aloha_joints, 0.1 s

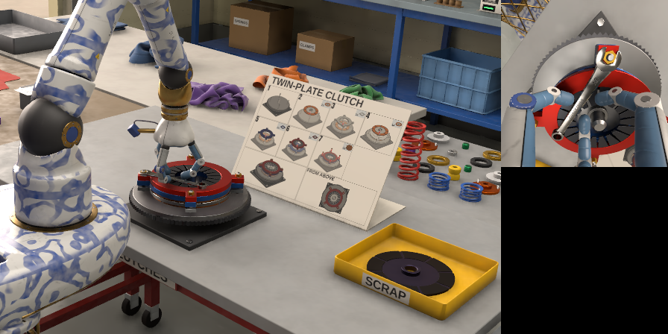R joints -8 29 4 120 -4 31 -2, 442 80 104, 0 0 -100, 96 29 0, 35, tips 0 -25 133, 22 12 132, -22 13 133. Torso joints 595. Base. Camera -734 -1134 822, 71 60 -37, 66 -75 6
[-0.139, 0.499, 0.078, 2.100, -0.065, 0.547, -0.036, 0.24, 0.000, -0.025, 0.133, 0.022, 0.012, 0.132, -0.022, 0.013, 0.133, 0.595, 0.000, 0.000, 0.000]

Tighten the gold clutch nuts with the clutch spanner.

[-0.135, 0.505, 0.077, 2.100, -0.066, 0.541, -0.040, 0.24, 0.000, -0.026, 0.133, 0.022, 0.012, 0.132, -0.022, 0.013, 0.133, 0.595, 0.000, 0.000, 0.000]
